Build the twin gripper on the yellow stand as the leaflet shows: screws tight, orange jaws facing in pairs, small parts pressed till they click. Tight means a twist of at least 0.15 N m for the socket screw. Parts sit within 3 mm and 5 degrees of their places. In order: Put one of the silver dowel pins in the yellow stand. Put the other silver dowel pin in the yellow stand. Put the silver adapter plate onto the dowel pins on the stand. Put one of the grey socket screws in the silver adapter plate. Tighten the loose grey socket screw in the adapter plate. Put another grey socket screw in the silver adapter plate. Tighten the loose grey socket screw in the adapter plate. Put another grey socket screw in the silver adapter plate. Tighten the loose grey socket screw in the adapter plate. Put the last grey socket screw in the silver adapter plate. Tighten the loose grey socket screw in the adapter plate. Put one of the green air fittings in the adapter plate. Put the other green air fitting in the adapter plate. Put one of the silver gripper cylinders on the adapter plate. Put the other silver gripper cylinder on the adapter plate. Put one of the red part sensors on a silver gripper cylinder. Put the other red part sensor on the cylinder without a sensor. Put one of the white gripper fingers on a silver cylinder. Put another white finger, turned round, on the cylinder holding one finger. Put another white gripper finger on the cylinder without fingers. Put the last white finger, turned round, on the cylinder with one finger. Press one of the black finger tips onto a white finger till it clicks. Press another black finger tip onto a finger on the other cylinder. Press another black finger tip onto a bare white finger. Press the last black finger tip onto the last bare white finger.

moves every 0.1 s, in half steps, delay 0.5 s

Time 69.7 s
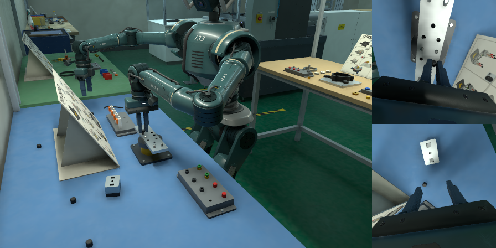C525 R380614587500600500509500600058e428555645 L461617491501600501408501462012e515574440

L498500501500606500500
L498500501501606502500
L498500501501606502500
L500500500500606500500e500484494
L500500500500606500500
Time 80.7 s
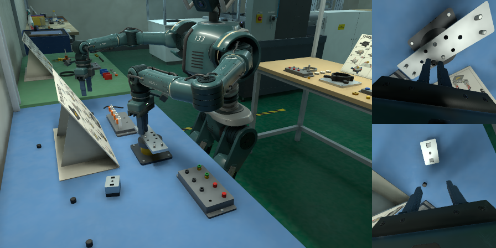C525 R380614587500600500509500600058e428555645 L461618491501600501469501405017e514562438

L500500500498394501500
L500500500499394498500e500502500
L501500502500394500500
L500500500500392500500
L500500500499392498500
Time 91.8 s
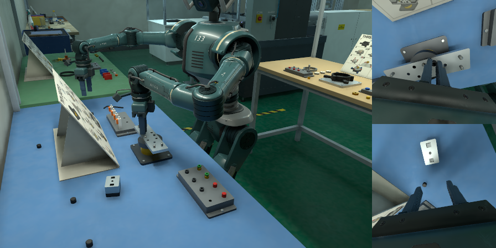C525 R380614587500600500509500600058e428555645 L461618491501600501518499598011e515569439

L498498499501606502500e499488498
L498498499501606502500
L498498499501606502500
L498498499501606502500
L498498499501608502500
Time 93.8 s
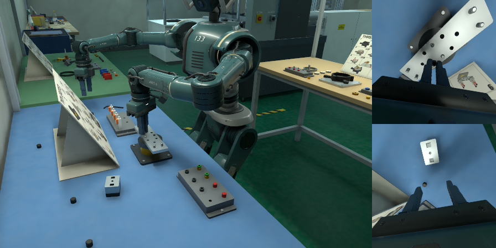C525 R380614587500600500509500600058e428555645 L461618491501600501448502415011e514561438

L501500502500454500500
L500500500500414500500
L502500499500396500500
L500500500500394500500
L500500500500394500500
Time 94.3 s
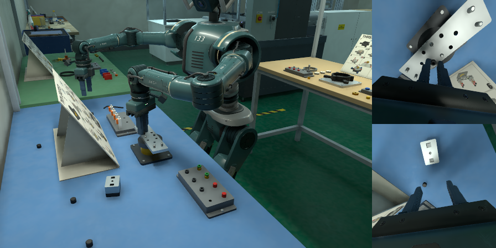C525 R380614587500600500509500600058e428555645 L461618491501600501448501415017e514561438

L500500500500394500500
L500500500499394498500e500502500
L500500500499394498500
L500500500500394500500
L500500500500394500500
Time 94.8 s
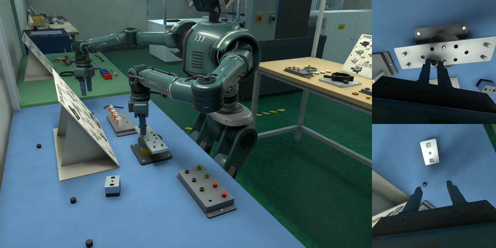C525 R380614587500600500509500600058e428555645 L461618491501600501519501402017e514563438

L500500500499394498500
L500500500499394498500e500502500
L500500500498392501500
L500500500498394501500
L500500500500394500500
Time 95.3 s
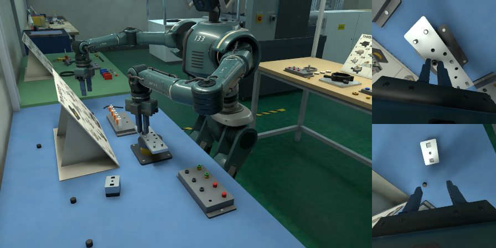C525 R380614587500600500509500600058e428555645 L461618491501600501593500463017e514565438

L500500500500394500500
L500500500499392498500e500504500
L500500500499394498500
L500500500500392500500
L500502500500392500500
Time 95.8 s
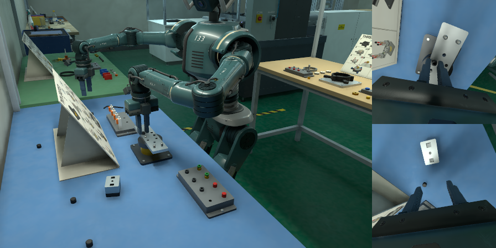C525 R380614587500600500509500600058e428555645 L461618491500600501581499559017e515567438

L500500500500394500500
L500500500500394500500e502502499
L500500500500394500500
L500500500500394500500
L500500500499394498500
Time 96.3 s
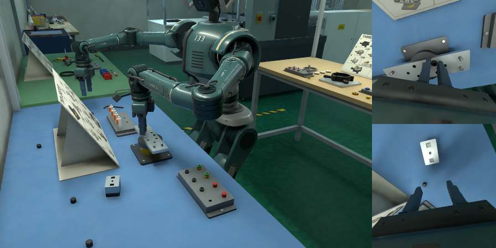C525 R380614587500600500509500600058e428555645 L461618491501600501493499600017e515569439

L500500500499402498500
L500502500500438500500
L501504502500476500500
L500502500
hold
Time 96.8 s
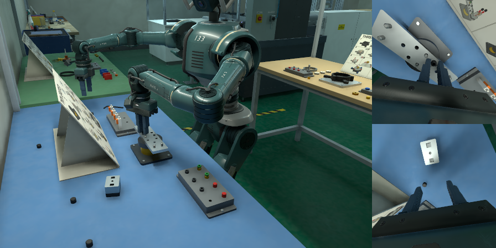C525 R380614587500600500509500600058e428555645 L461618491500600501412500548017e515571439

L500500500500502500483
hold
hold
hold
L500500500501508502500
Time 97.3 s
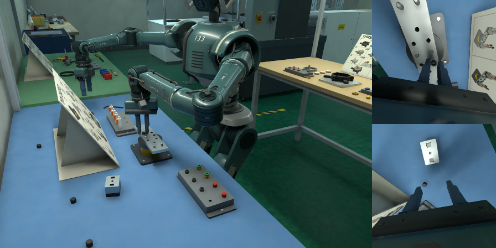C525 R380614587500600500509500600058e428555645 L461618491501600501400501501017e515573440

L500500500501546502500
L500500500500586500500e497486497
L500500500500604500500
L500500500500608500500
L500500500500610500500
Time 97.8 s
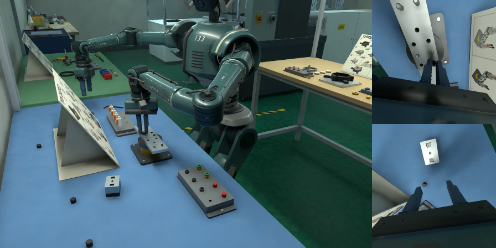C525 R380614587500600500509500600058e428555645 L461618491501600501400501502011e515573440

L500500500500608500500
L500498500500608500500
L500498500502608501500e503484495
L500498500502610501500
L500498500500610500500
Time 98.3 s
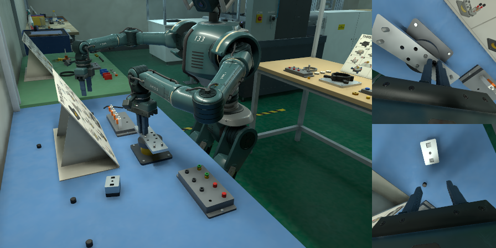C525 R380614587500600500509500600058e428555645 L461619491501600501429500570011e515571439

L499498498500610500500
L499498498500610500500
L499498498501608502500
L499498498501610502500e499486498
L499498498499610502500
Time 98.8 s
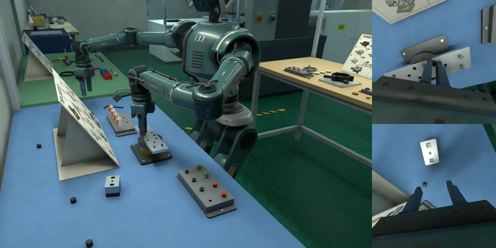C525 R380613587500600500509500600058e428555645 L461619491501600501523498597011e515568439

L499498498499610502500
L499498498500608500500
L498498499500610500500
L498498499501610502500
L498498499501610502500e498484499
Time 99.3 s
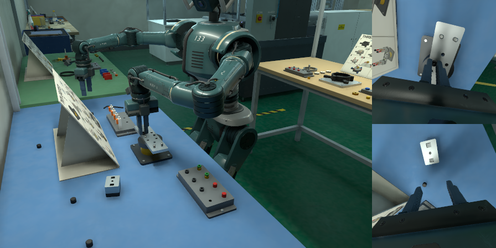C525 R380614587500600500509500600058e428555645 L461619491501600502592498540011e515566438

L498498499501608502500
L498498501501604502500
L500498500501566502500
L502498499500524500500
hold
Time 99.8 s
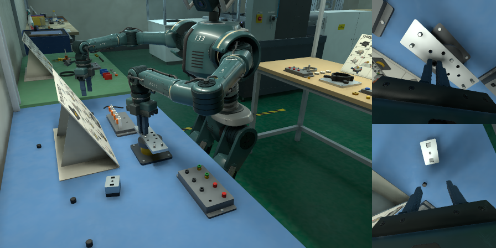C525 R380614587500600500509500600058e428555645 L461619491501600501574500433011e514565438

hold
L502498499500500500515
L502498499500500500504
hold
hold
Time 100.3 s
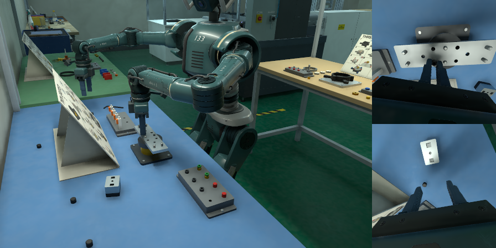C525 R380614587500600500509500600058e428555645 L461619491500600501514501401012e514563438

L498500501
L500492500
L502482499500496500500
L507474489500484500500
L516470476500468500510
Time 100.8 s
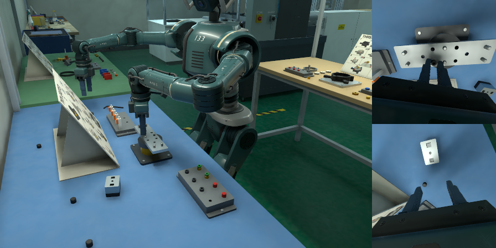C525 R380613587500600500509500600058e428555645 L461618491501600501514501401016e514562438

L526476463500448500500
L534486454500434500500
L539496449500428500500
L539502449500428500500
L537504449500428500500
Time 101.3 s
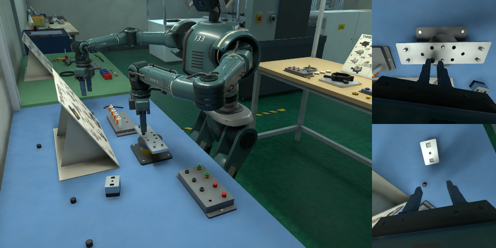C525 R380614587500600500509500600058e428555645 L462614489501600501522501402017e515561437

L536504447499426498500
L536504447499428498500e562488492
L537504449500428500500
L537504449500428500500
L539506449500428500500
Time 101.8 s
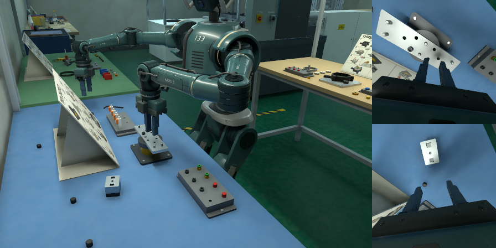C525 R380614587500600500509500600058e428555645 L471612476500600501576501435026e531559432

L538506447500426500500
L538504447500426500500
L537504449499428498500
L537504449499428498500
L536506447500428500500
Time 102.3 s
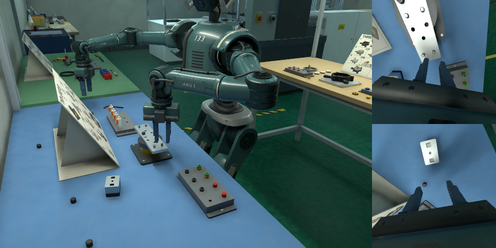C525 R380614587500600500509500600058e428555645 L481613462499600501600501498026e548557430

L538506447500426500500
L539504449500428500500
L537504449500428500500
L537506449500428500500
L539506449500428500500
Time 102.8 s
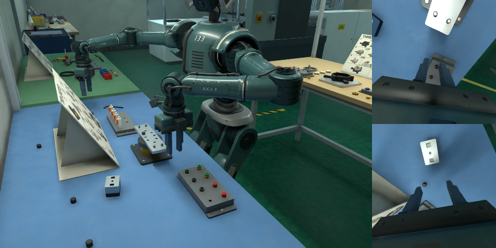C525 R380614587500600500509500600058e428555645 L490614450500600501582500557026e564555432

L539508449500426500500
L537514449500428500500
L534524452500434500500
L530532460500442500500
L520536475500464500500
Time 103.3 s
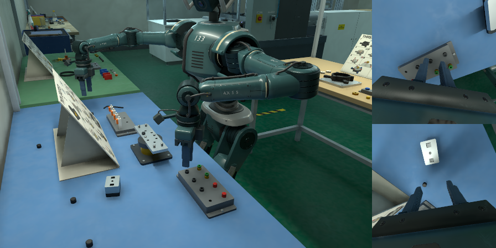C525 R380614587500600500509500600058e428555645 L502616434499600500519500598026e576552436

L508532491
L499520498498498501500
L500506500
hold
hold
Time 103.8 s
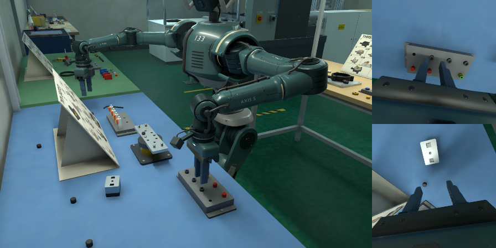C525 R380614587500600500509500600058e428555645 L511622421499600501459499591026e582550439

hold
L498508501
L498514501
L498518501502500499500
L499516498502500499474
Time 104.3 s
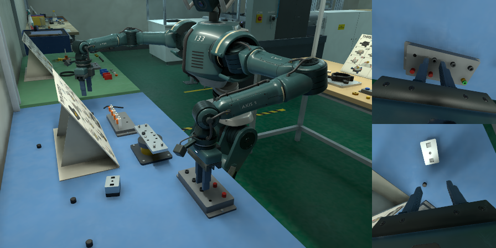C525 R380614587500600500509500600058e428555645 L511625421499600500457500590026e582550439

L499510498
hold
hold
hold
hold
L500498500
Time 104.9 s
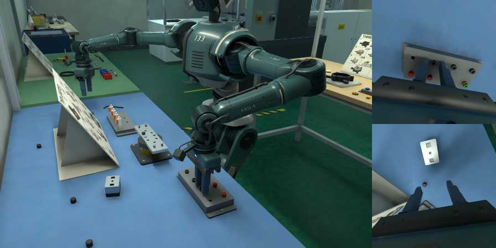C525 R380614587500600500509500600058e428555645 L511629421499600501457499590025e581551438

L500492500
L500484500
L500478500
L499472502e506502500
L491464513500492500500e504504501
L483458528499478498500e502502499
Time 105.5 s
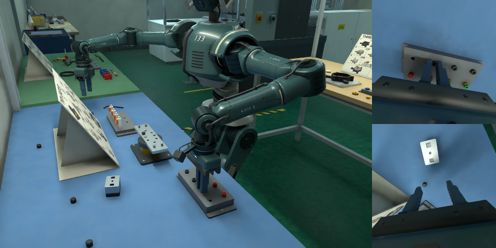C525 R380614587500600500509500600058e428555645 L511629421499600501457499590012e581551438

L466460554499460498500e485504492
L450466578500444500500
L442472592500432500500
L437476598502428499500
L437478598502426501500
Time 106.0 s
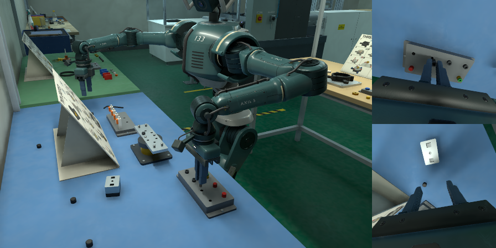C525 R380614587500600500509500600058e428555645 L510621423499600500453499588012e582551439

L438478600501426502500
L438478600500426500500e402508479
L438480600502426499500
L439482596502426501500
L443488590502432501500
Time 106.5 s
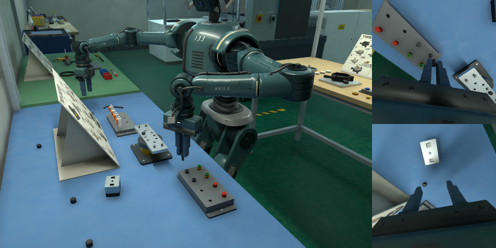C525 R380614587500600500509500600058e428555645 L495612446500600500412500548012e572553434

L453502574502444501500
L466518554500458500500
L482530530500476500500
L493532511
L500520500
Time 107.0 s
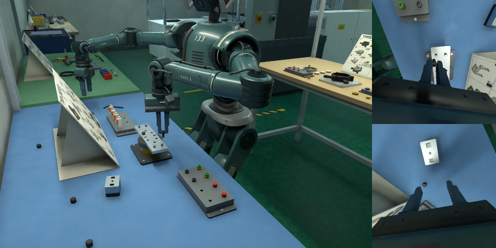C525 R380614587500600500509500600058e428555645 L479607473500600500402500482012e544557430

hold
hold
hold
L502502499
L502506501
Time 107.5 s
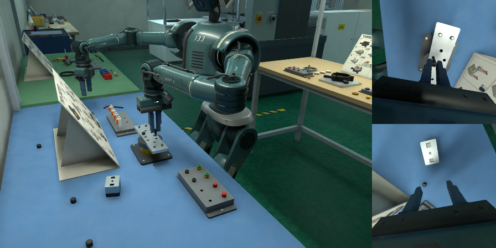C525 R380614587500600500509500600058e428555645 L473613483501600500410501457012e529561432

L502512501498498501500
L502518499
L500522500500500500500
L500520500
L500512500
hold
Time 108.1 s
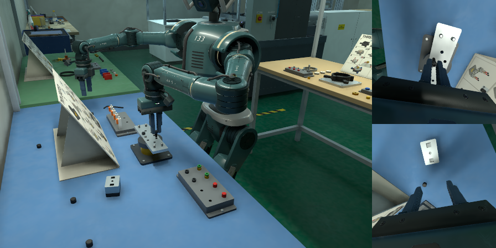C525 R380614587500600500509500600058e428555645 L473614483500600500410500457012e530561432

hold
L499502498500546500500
L499502498500590500500e501488498
L500502500500606500500
L500502500500606500500
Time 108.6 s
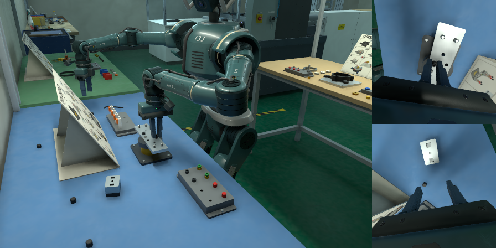C525 R380613587500600500509500600058e428555645 L474618483500600500410500457012e530563433

L500502500500608500500
L499502498498608501500
L499502498498610501500
L499502498499608498500e499490498
L499502498499608498500
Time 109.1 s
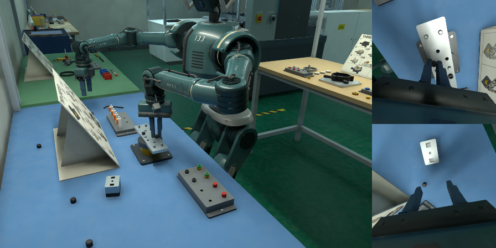C525 R380614587500600500509500600058e428555645 L474618483500600500402500518012e530561432

L499502498498608499500
L499502498498608501500
L499502498500608500500
L499502498499608498500
L499502498498608499500e498492499
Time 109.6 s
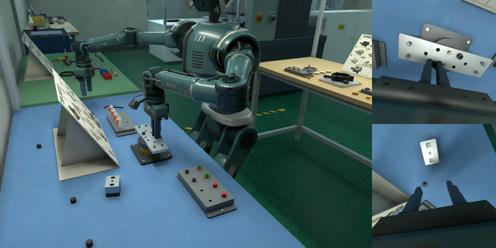C525 R380613587500600500509500600058e428555645 L474618483500600500463500593012e530560432

L499500498498606501500
L499500498500606500500
L499500498500606500500
L499500498498606501500e501490498
L499500498498606501500
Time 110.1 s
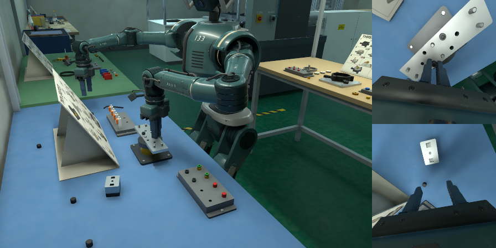C525 R380614587500600500509500600058e428555645 L474618483500600500560500580012e529560432

L499500498500608500500
L499500498500606500500
L499500498498606501500
L499500498498606501500e498492501
L499500498500608500500
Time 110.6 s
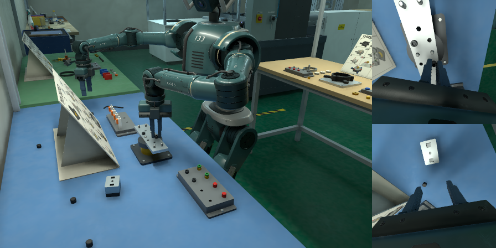C525 R380614587500600500509500600058e428555645 L474618483500600500600500492012e529558432

L499500498500608500500
L499500498498606501500
L499500498498606501500e498494501
L499500498500600500500
L499500498499562498500
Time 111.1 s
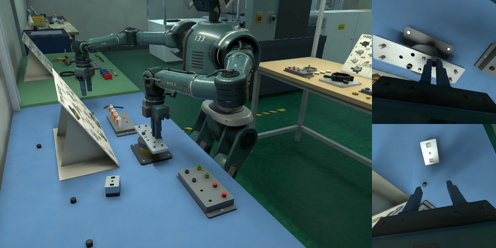C525 R380613587500600500509500600058e428555645 L474618483500600500547500412012e529557432

hold
hold
hold
L499500498498500501514
L499500498498500501505
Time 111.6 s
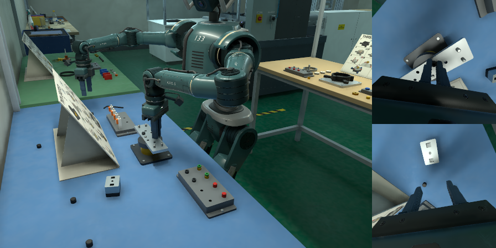C525 R380614587500600500509500600058e428555645 L474618483500600501456501410012e529556432

hold
hold
hold
L499500502502500499500
L499500502502476499500
L500500500500432500500
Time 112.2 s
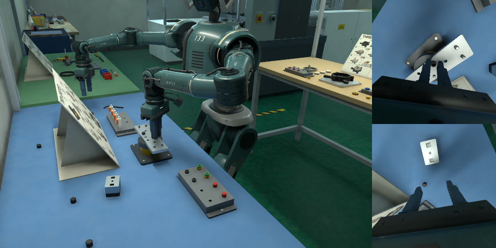C525 R380614587500600500509500600058e428555645 L474618482500600500452500412017e529556432

L500500500500402500500e500500500
L500500500500396500500
L500500500500394500500
L500500500500394500500
L500500500498394501500e496498501
L500500500498394499500
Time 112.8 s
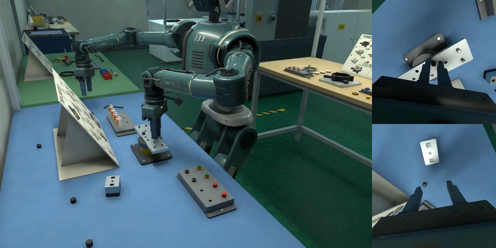C525 R380614587500600500509500600058e428555645 L473618483501600500474500403017e529557432

L501500502500394500500
L500500500500392500500
L500500500500394500500
L500500500500394500500e502502499
L500500500498394501500
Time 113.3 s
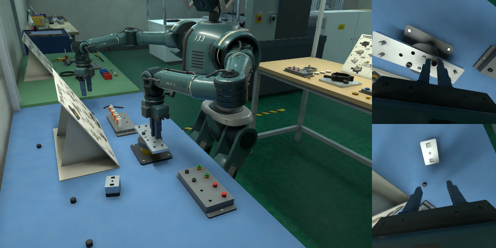C525 R380614587500600500509500600058e428555645 L473618483501600500560500420017e529557432

L500500500498394501500
L500500500500394500500e500498500
L500500500500392500500
L500500500500392500500
L500500500500394500500
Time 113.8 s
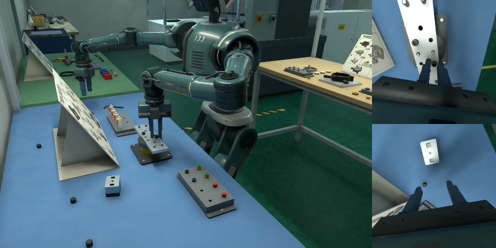C525 R380614587500600500509500600058e428555645 L473618483501600500600499507017e529558432

L500500500498396501500
L500500500498394501500
L500500500500394500500e500498500
L500500500500392500500
L500500500498394501500
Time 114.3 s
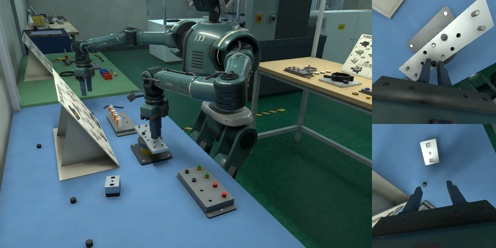C525 R380614587500600500509500600058e428555645 L473618483501600500537499593017e529559432

L500502500498394501500
L500500500500394500500
L500500500501394502500e504500499
L500500500501418502500
L500500500500460500500
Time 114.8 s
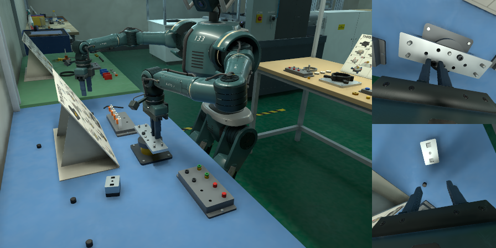C525 R380614587500600500509500600058e428555645 L473618483501600500451500587017e529560432

hold
hold
L500500500500500500483
hold
hold
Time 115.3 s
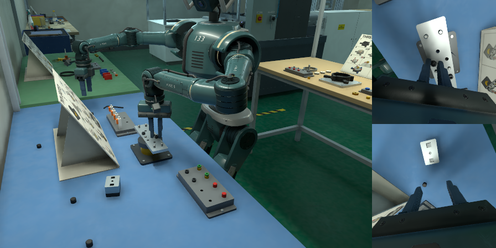C525 R380614587500600500509500600058e428555645 L473618483501600500400501502017e529561432

hold
L500500500500524500500
L498500501500568500500
L498500501500598500500
L498500501500606500500
